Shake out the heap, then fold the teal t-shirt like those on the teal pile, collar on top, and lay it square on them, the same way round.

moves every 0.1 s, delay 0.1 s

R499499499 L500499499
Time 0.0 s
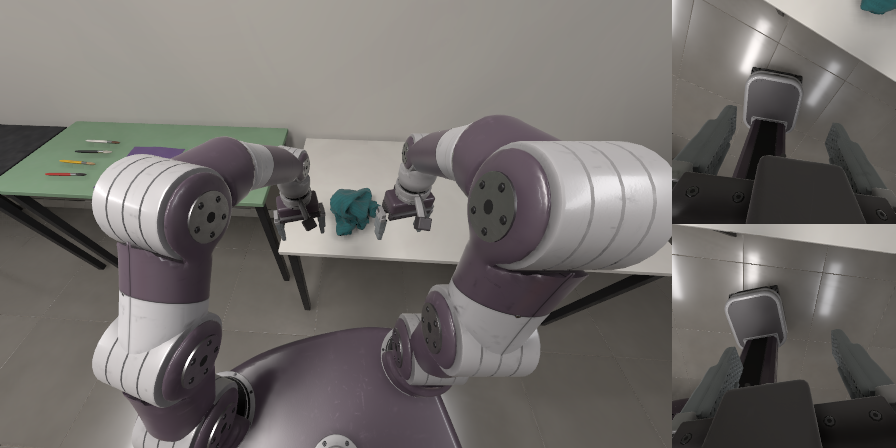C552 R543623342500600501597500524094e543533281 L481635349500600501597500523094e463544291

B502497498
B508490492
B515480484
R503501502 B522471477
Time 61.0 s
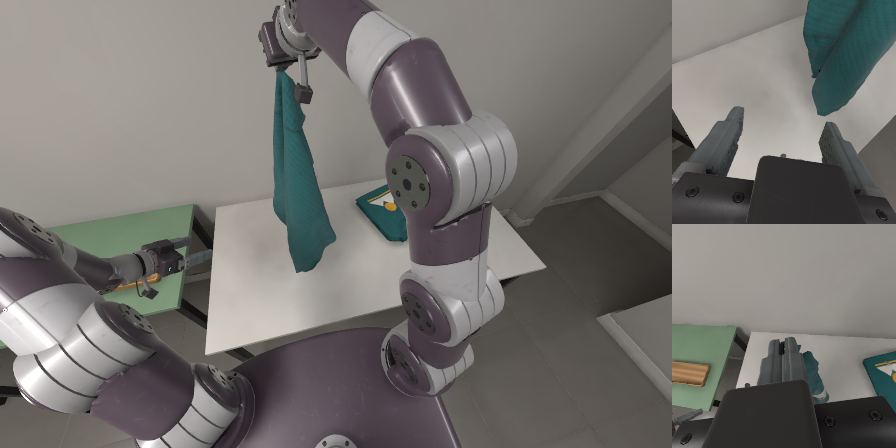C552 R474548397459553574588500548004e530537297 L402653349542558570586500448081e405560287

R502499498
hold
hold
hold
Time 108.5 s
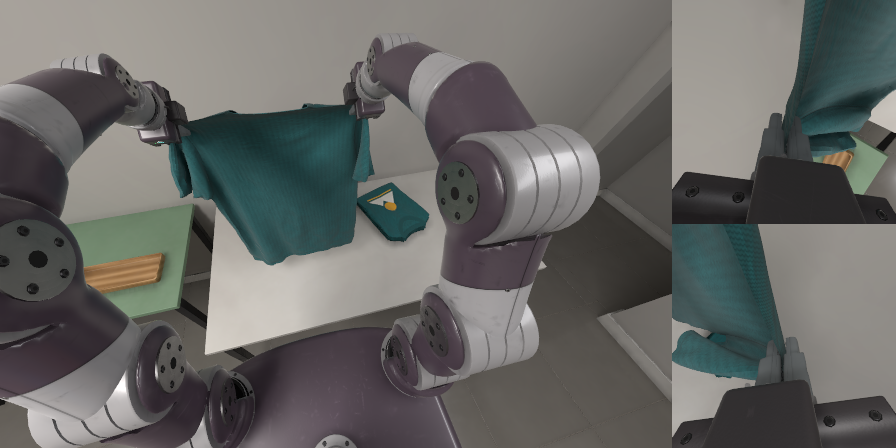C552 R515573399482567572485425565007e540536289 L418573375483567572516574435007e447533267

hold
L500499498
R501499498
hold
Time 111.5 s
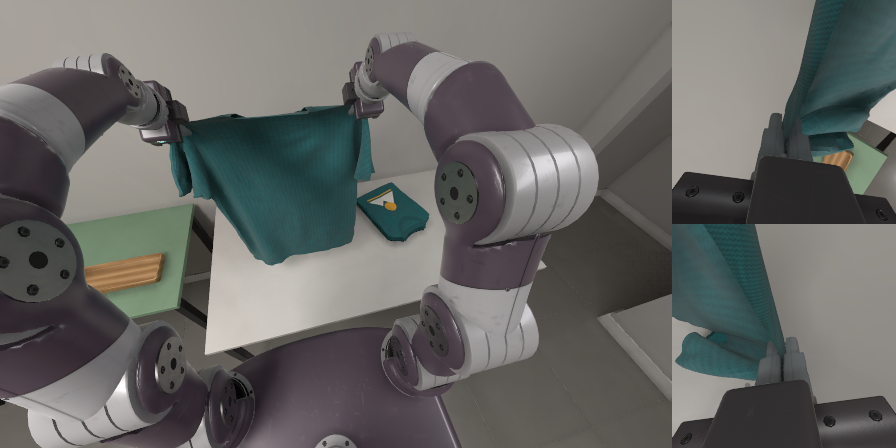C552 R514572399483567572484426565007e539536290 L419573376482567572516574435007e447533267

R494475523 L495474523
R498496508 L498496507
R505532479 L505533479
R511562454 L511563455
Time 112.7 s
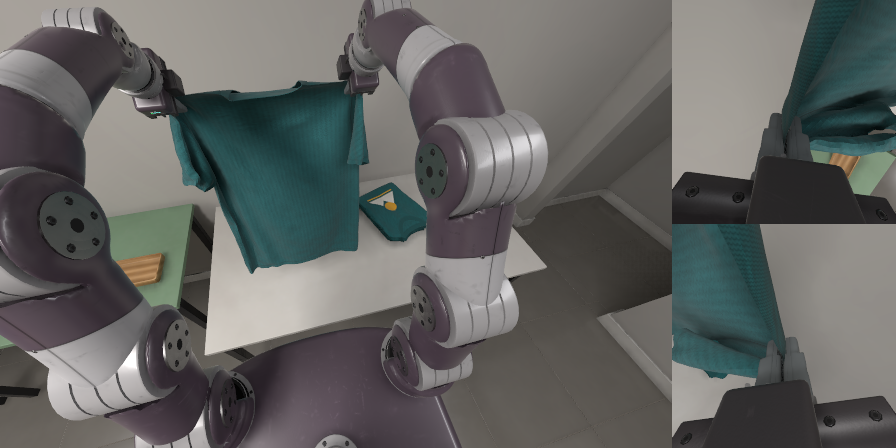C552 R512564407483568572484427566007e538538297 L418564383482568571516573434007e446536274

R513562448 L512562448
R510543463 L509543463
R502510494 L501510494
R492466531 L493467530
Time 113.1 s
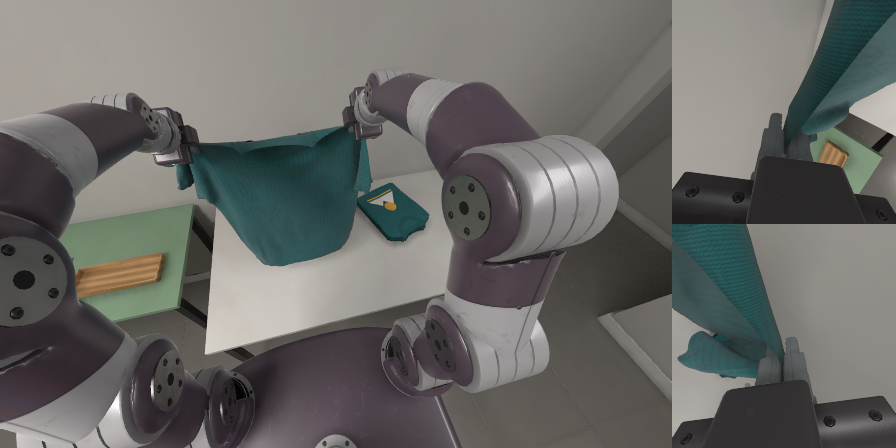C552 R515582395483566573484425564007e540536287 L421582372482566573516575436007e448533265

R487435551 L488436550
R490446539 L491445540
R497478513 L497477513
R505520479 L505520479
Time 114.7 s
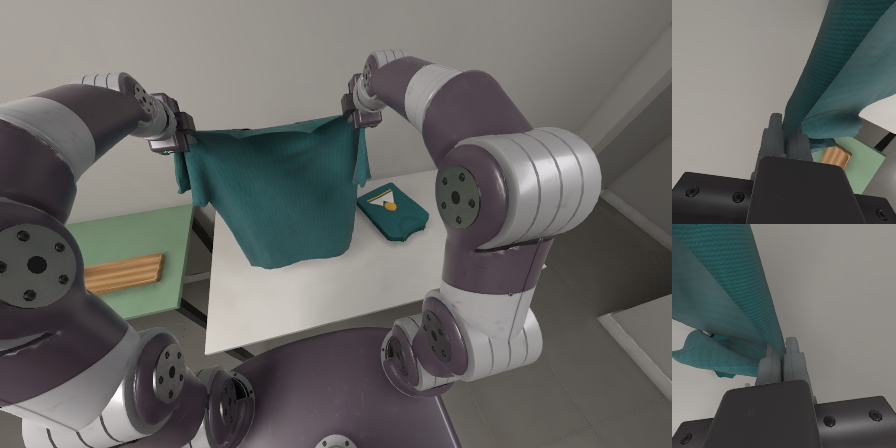C552 R514577398483567573484425565007e539536289 L420577375482567572516575435007e447533267

hold
L500500501
R500499499 L500499500
R500499499 L501499499
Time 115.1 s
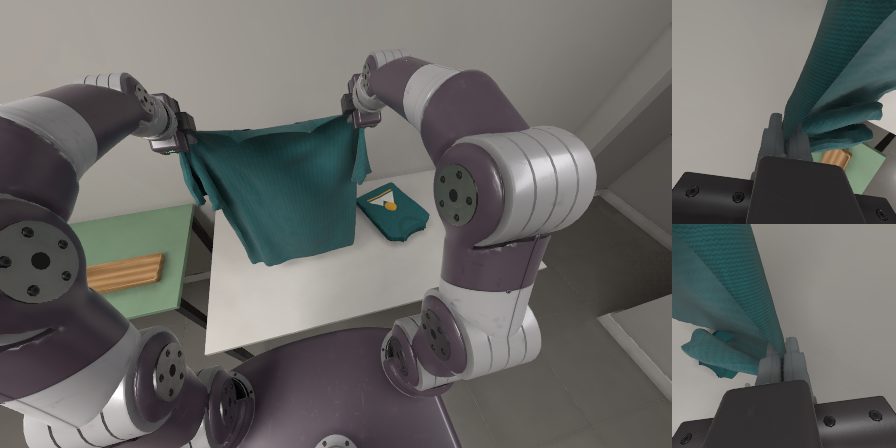C552 R514578398483567572484426565007e539536289 L420578376482567572516574435007e447533266

L501499499
hold
L500499500
hold
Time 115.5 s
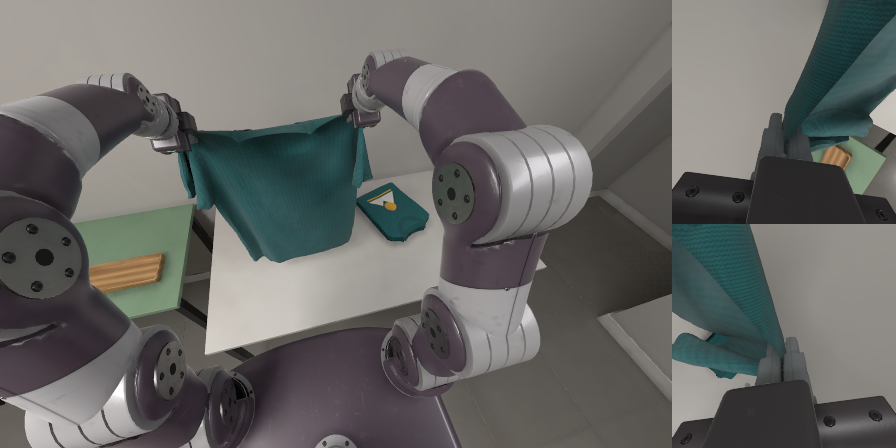C552 R514578399483567572484426565007e539536290 L420578377482567572516574435007e447534268

hold
hold
hold
hold
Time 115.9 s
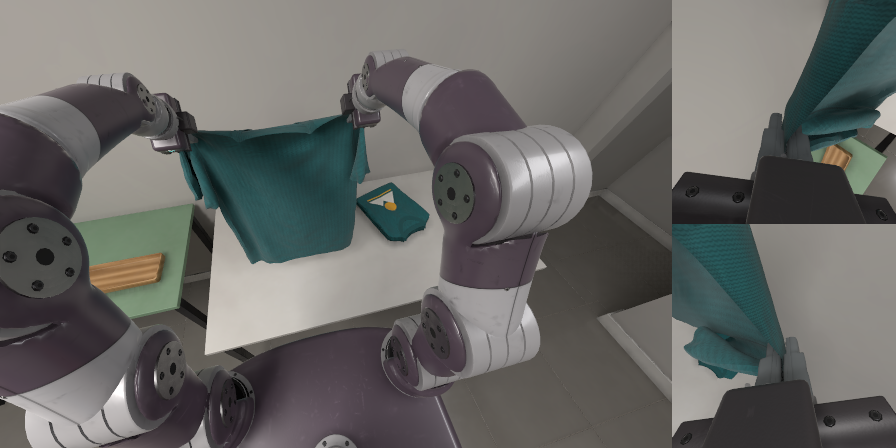C552 R514578399483567572484426565007e539536290 L420578376482567572516574435007e447534268

hold
hold
hold
hold
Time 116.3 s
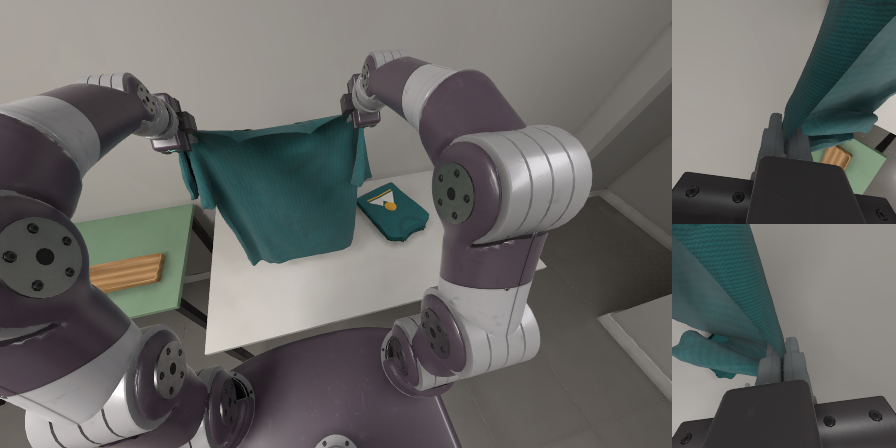C552 R514578399483567572484426565007e539536290 L420578377482567572516574435007e447534268

hold
hold
hold
hold
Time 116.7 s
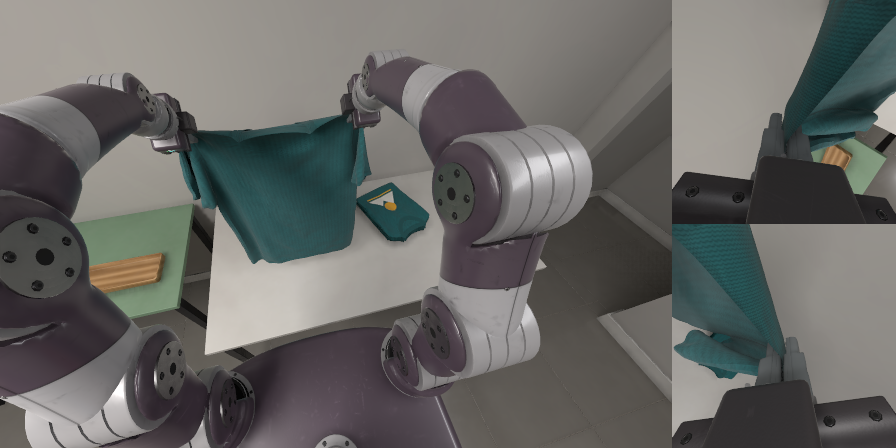C552 R514578399483567572484426565007e539536290 L420578376482567572516574435007e447534268

hold
hold
hold
hold
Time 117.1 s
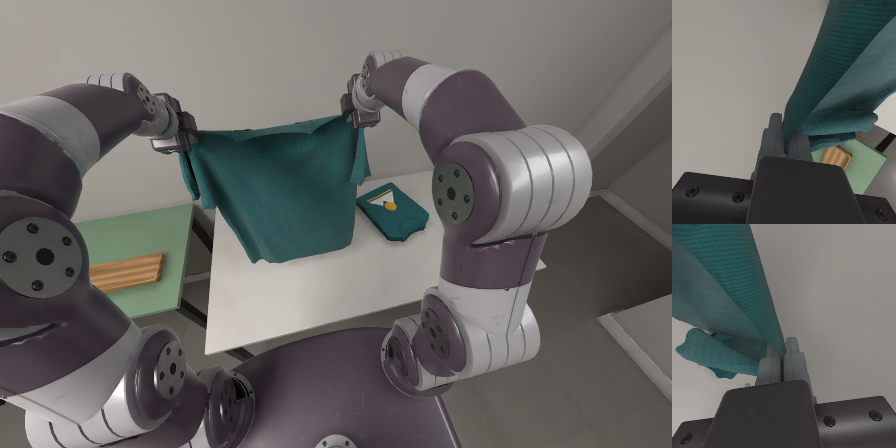C552 R514578399483567572484426565007e539536290 L420578377482567572516574435007e447534268

hold
hold
hold
hold
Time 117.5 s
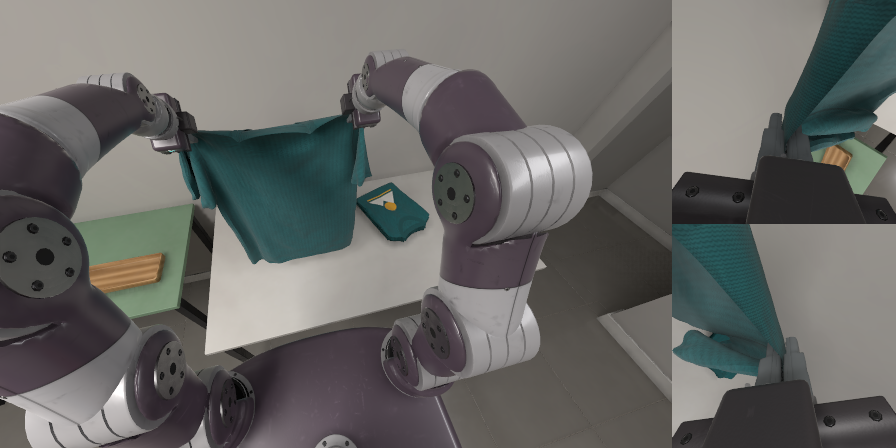C552 R514578399483567572484426565007e539536290 L420578377482567572516574435007e447534268

hold
hold
hold
B498501500
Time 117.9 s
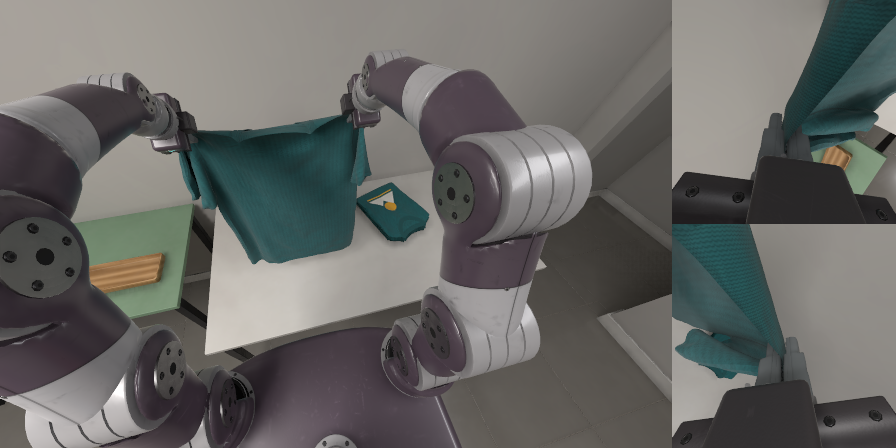C552 R514578399483567572484426565007e539536290 L420578377482567572516574435007e447534268

B490507501
B478516502
B466524502
B460528502
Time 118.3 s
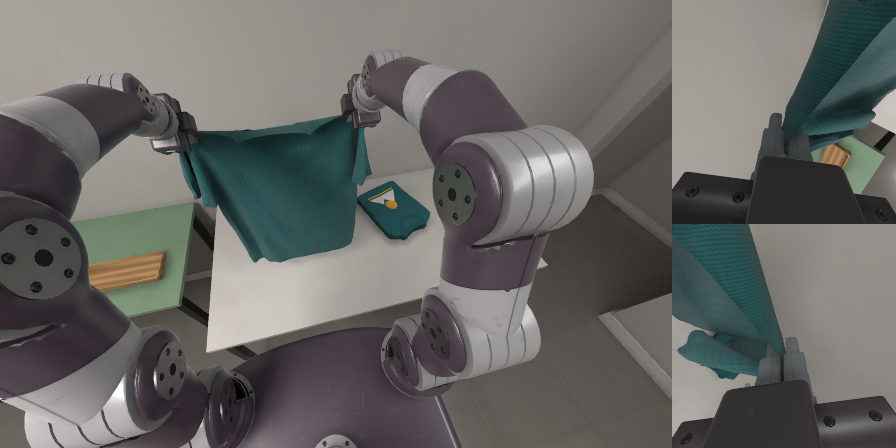C553 R514579398483567572484426566007e538536286 L420579375482567571516574434007e446533264

B462527502
B471520502
B484511501
hold
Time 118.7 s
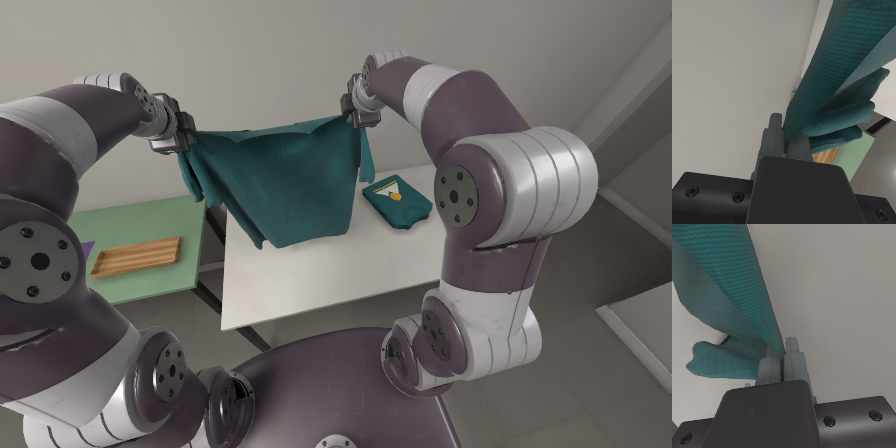C551 R514576400483566573484425564007e541536294 L420577377482566573516575436007e449534272

hold
hold
R500498497500499500500
hold
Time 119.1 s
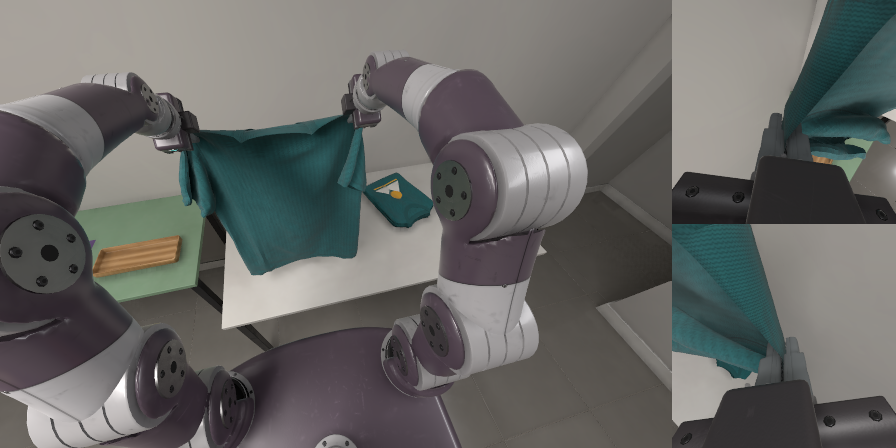C552 R514579399483567572484426566007e538536288 L420579377482567572516574434007e446534266

hold
hold
hold
hold
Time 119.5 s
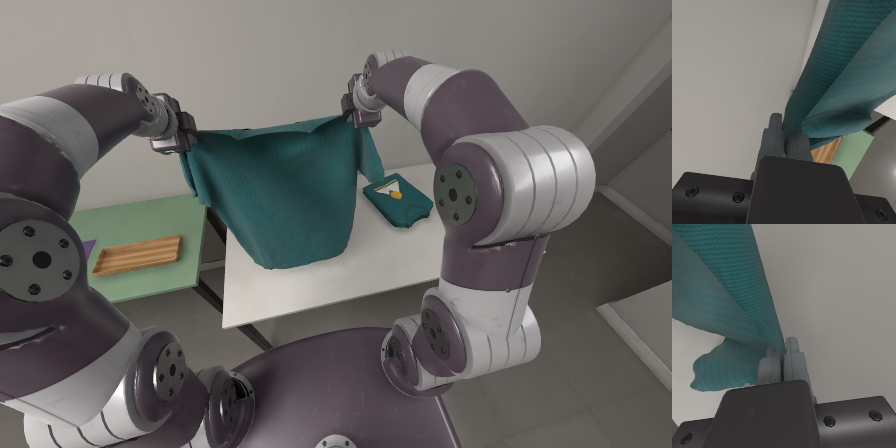C552 R514577399483567572483426565007e540536292 L420578376482567572516575435007e448534269

hold
hold
hold
hold
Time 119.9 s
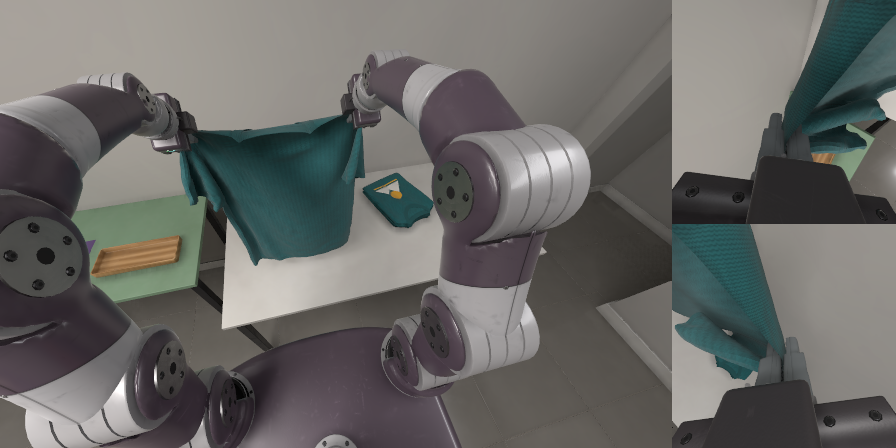C552 R514579399482567572484426565007e539536289 L420579376482567572516574435007e447534267

hold
hold
hold
hold
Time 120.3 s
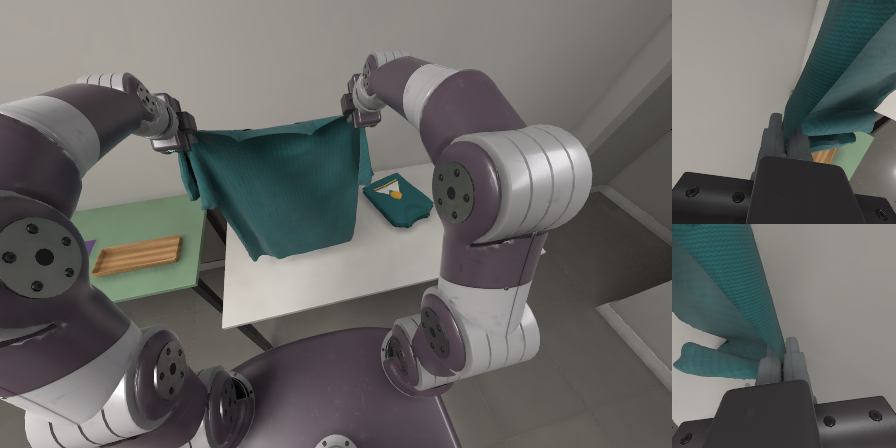C552 R514578399482567572483426565007e539536291 L420578377482567572516574435007e447534268

hold
hold
hold
hold
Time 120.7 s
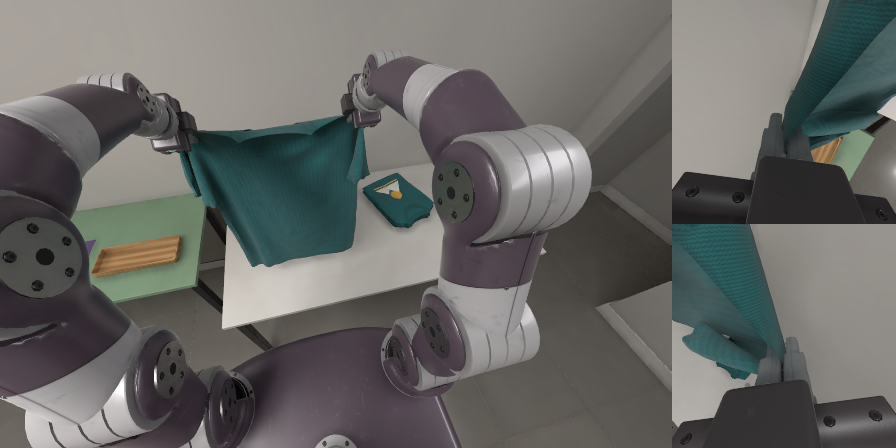C552 R514578399482567572484426565007e539536290 L420578376482567572516574435007e447534267

hold
hold
hold
hold
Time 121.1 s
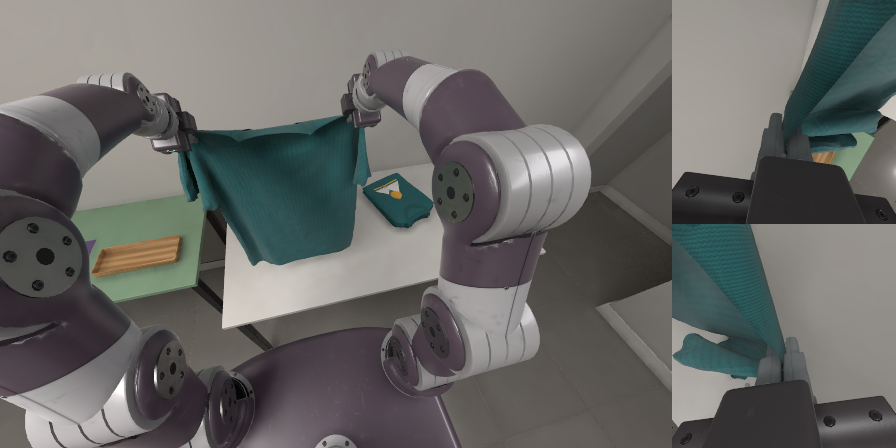C552 R514578399482567572483426565007e539536290 L420578377482567572516574435007e447534268

hold
hold
hold
hold
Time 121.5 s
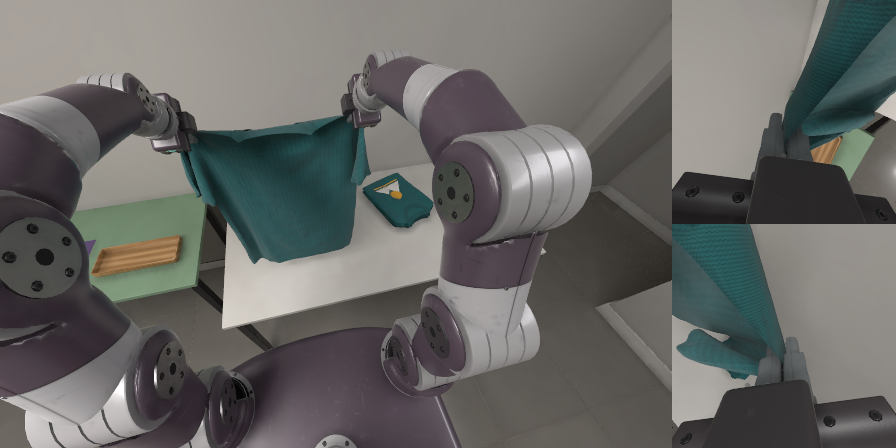C552 R514578399482567572484426565007e539536290 L420578376482567572516574435007e447534268

hold
hold
hold
hold
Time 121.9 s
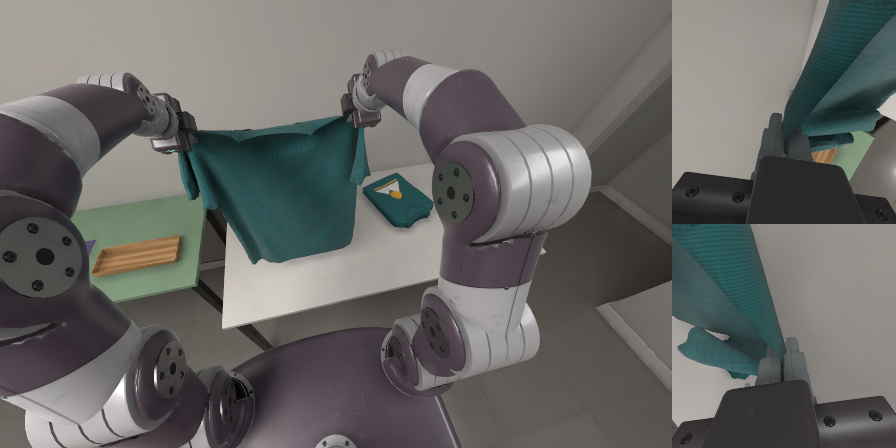C552 R514578399482567572484426565007e539536290 L420578377482567572516574435007e447534268

hold
hold
hold
hold
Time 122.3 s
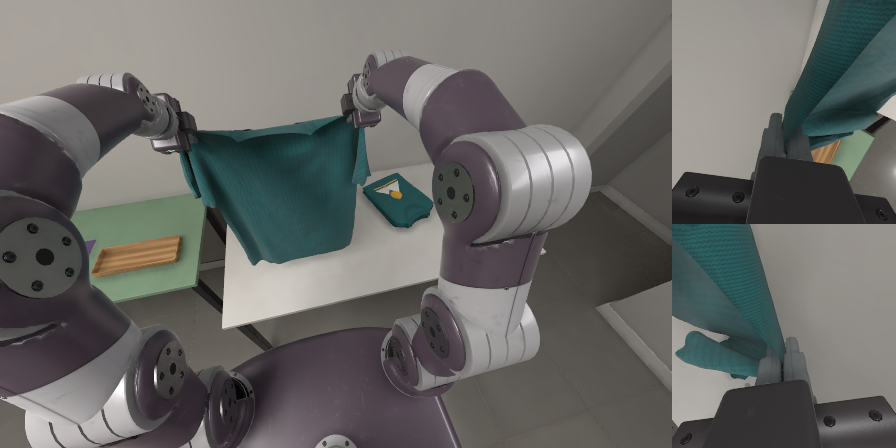C552 R514578399482567572484426565007e539536290 L420578377482567572516574435007e447534268

hold
hold
hold
hold
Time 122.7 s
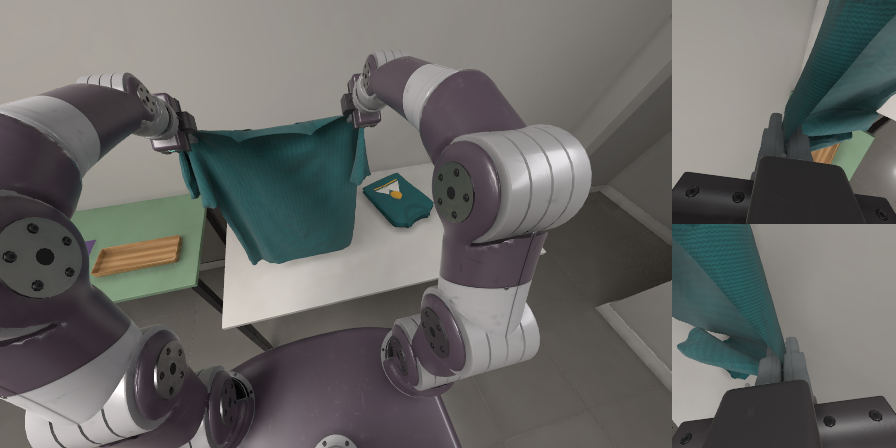C552 R514578399482567572484426565007e539536290 L420578377482567572516574435007e447534268

hold
hold
hold
hold
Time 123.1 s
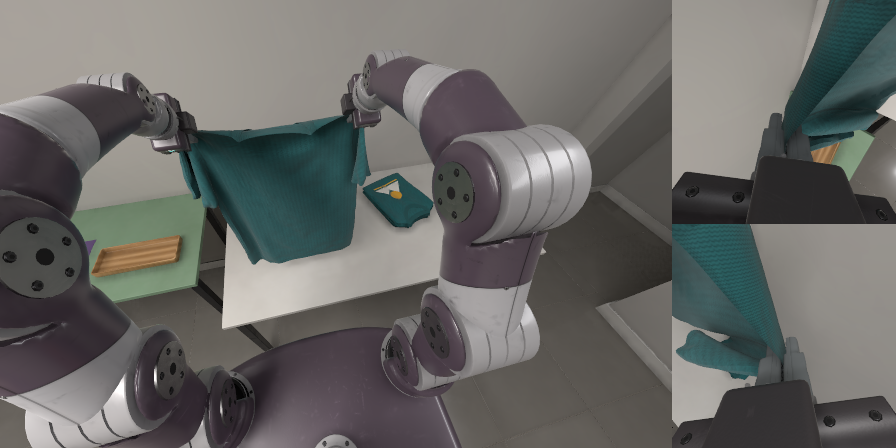C552 R514578399482567572484426565007e539536290 L420578377482567572516574435007e447534268

R502502493499500500500 L502502493499500500500
R504506486497500499500 L503505486497500499500
R506510478494500499500 L505509478494500499500
R507512472493500498500 L507513472493500498500
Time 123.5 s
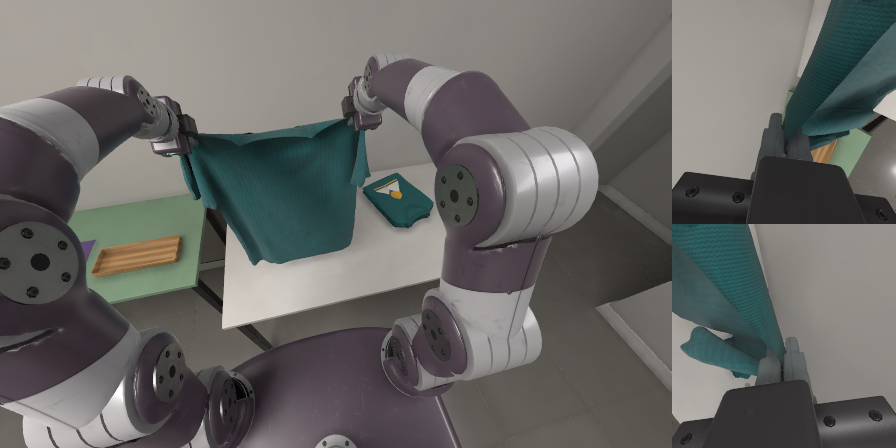C552 R515580397483569571483427567007e540536288 L421580374482568571516573434007e448533266

R508514470492500498500 L508514470492500498500
R508514470492500498500 L507514470492500498500
R508515471492501498500e503494487 L507514471492501498500e502500493
R508515471491501498500e503492487 L506514472492501498500e503499487
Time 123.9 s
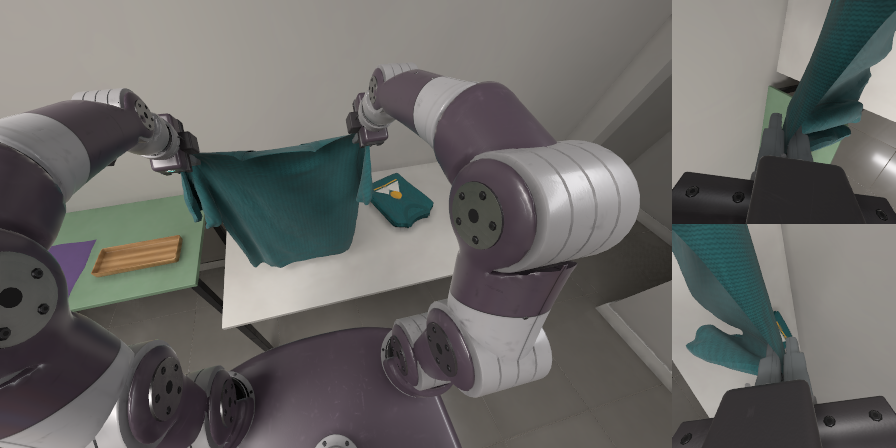C552 R517586386485576563481435574007e541535282 L423586363484576563518565426007e449532260

R508515471491500498500e503495487 L507515471491500498500
R508514471492500498500e503497487 L507515470491500498500
R509514470492500498500e503498487 L507514470492500498500
R509514470491500498500e503497488 L507513470492500498500e502500493
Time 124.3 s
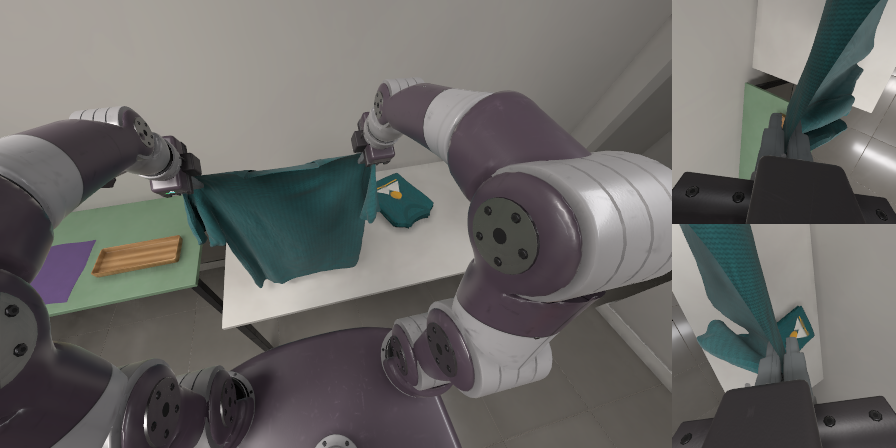C552 R521593374487583554480444581007e543533276 L426593351487583554519555419007e451532254

R508514470491500498500 L507514470491500498500e503502488
R508514471492500498500 L507514470491500498500e503502488
R508515471492500498500 L507515471492500498500e503501488
R508514471491500498500 L507514471492500498500e503500489
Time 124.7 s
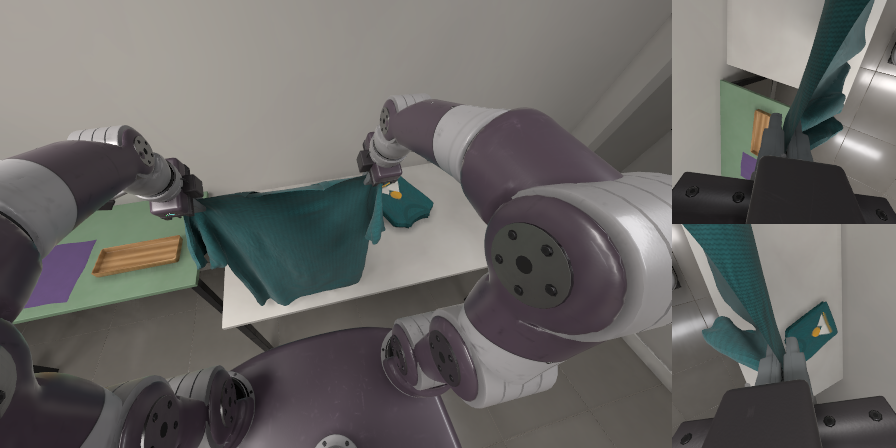C552 R524599362490589544479455587007e544533271 L429599339489589544521545413007e452532249

R508514470491501498500 L507514471491501498500e503500490
R508514471492501498500 L507513471491501498500e502500491
R508514471492500498500 L507513471492500498500e503501490
R508513472492500498500 L507513472492500498500e502501491
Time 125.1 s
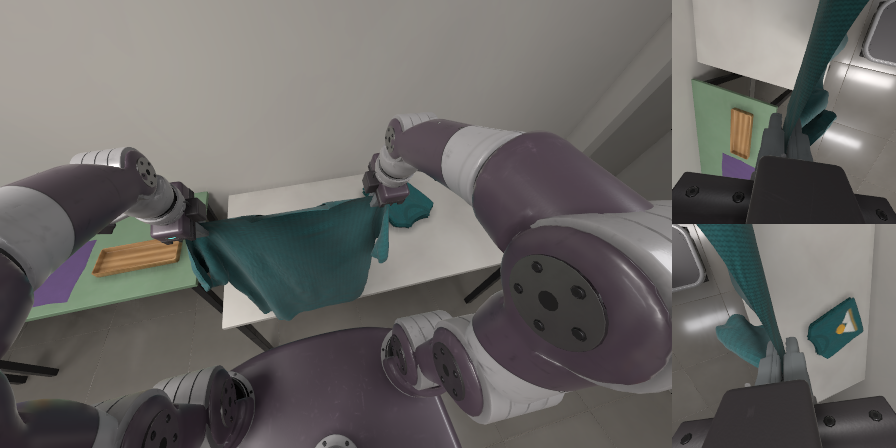C552 R527606350492594533479466591007e545533266 L432605327492594533521534408007e453533244

R506510477493500499500 L506511477493500498500e502501493
R504507484495500499500 L504508484495500499500e501501496
R503504492497500499500 L502504492497500499500e501500498
R501501498 L500501497e500500500
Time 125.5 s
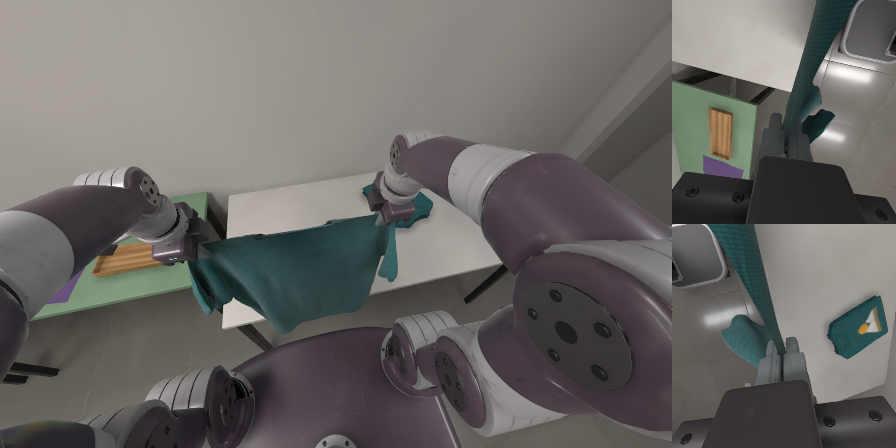C552 R530611341494597525478475594007e545534262 L434610318494597525522525406007e454533241

Le500500501
hold
hold
hold
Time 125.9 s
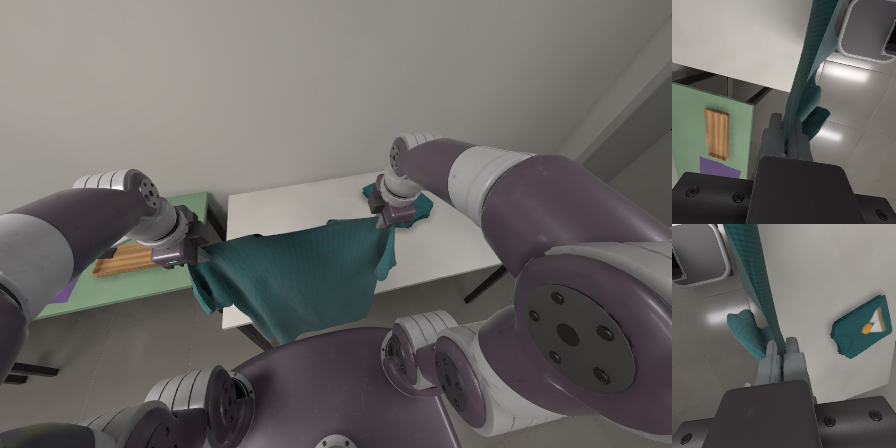C552 R530611340494597524478476594007e545534262 L434611317495597523522524405007e454533240

R500499498 L500499499
R501499497 L501499498
hold
L500499499
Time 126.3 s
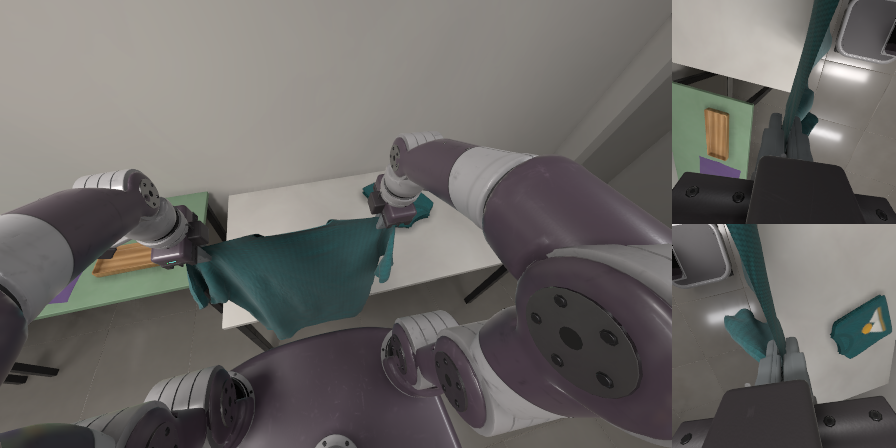C552 R530611339494597524478476594007e545534261 L435611317495597523522524405007e454533240

hold
hold
hold
hold
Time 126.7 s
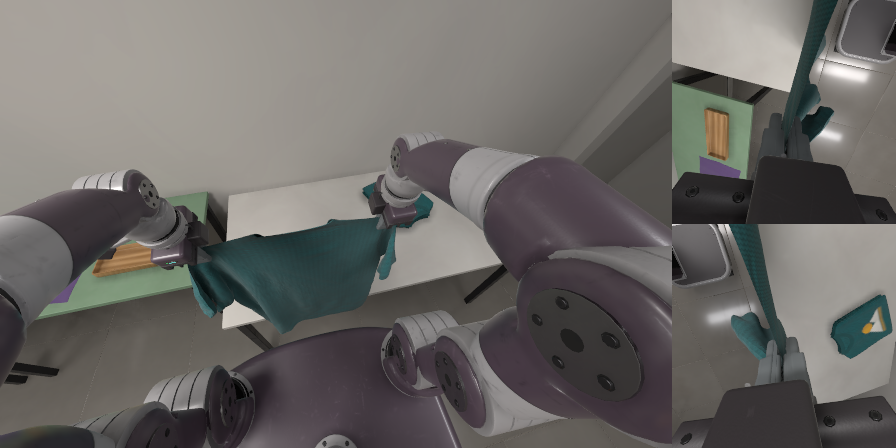C552 R530611339494597524478476594007e545534261 L435610317495597523522524405007e454533240

hold
R500500499 L500501499
R500504499e500504501 L500504499e500505499
R500508500e500509501 L500508500e500510499
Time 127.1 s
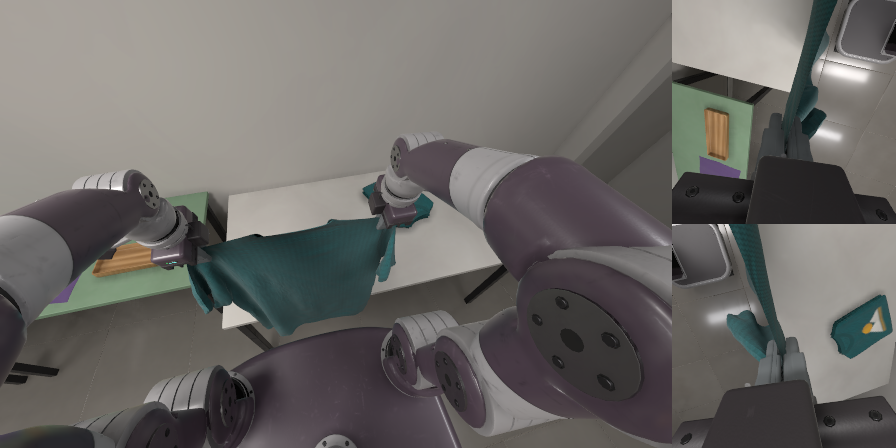C552 R530611339494597524478476594007e545534261 L435611317495597523522524405007e454533240

R500512501e500514500 L500512500e500514499
R500516500e500517500 L500516500e500517500
R500520500e500519500 L500520500e500519500
R500523500e500520502 L500523500e500520501
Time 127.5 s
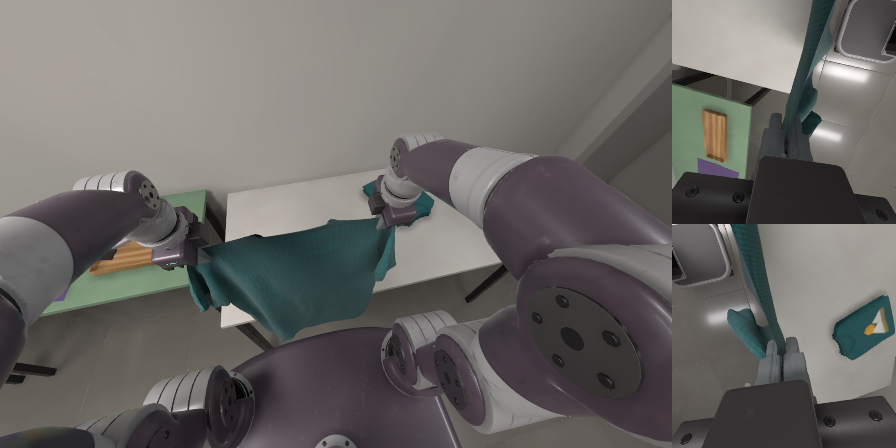C552 R530611339494597524478476594007e545533261 L435611317495597523522524405007e454533240

R500524500e500520502 L500524499e500520501
R500523500e500520501 L500522500e500520501
R500521499e500521500 L500520500e500520500
R500519499e500521500 L500520500e500520500
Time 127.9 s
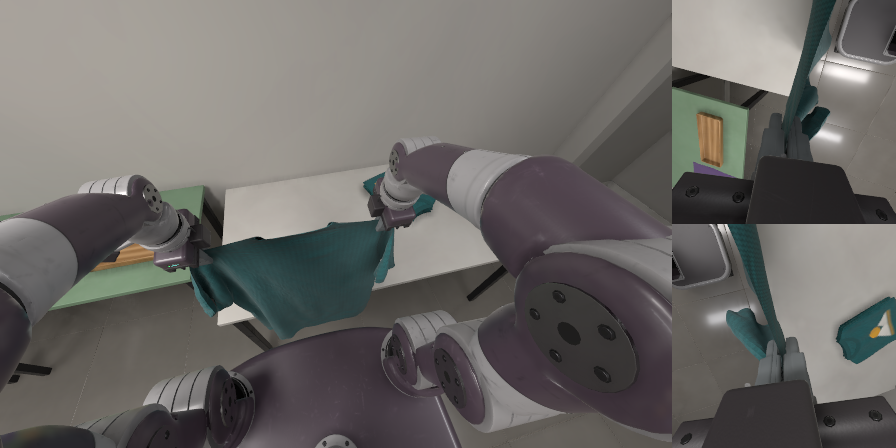C552 R530613339494597524478476594007e545533262 L435612317495597523522524405007e454533240

R501518500e500520500 L500519499e500520499
R501519500e500520500 L500519499e500520500
R500519500e500520500 L500519500e500520500
R500518500e500520500 L500518500e500520500
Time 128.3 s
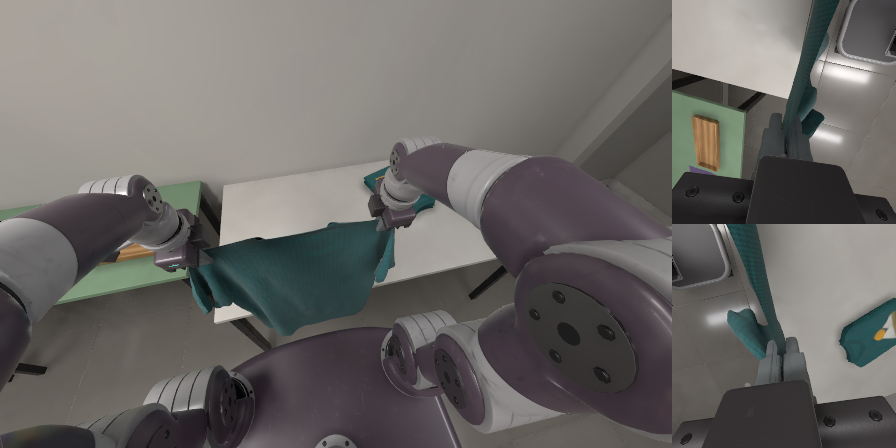C552 R530613339494597524478476594007e545533262 L435612317495597523522524405007e454533240

R500518500e500520500 L500518500e500520499
R500520499e500520500 L500520500e500520500
R500519499e500520500 L500519500e500520500
R500520500e500520501 L500520499e500520500
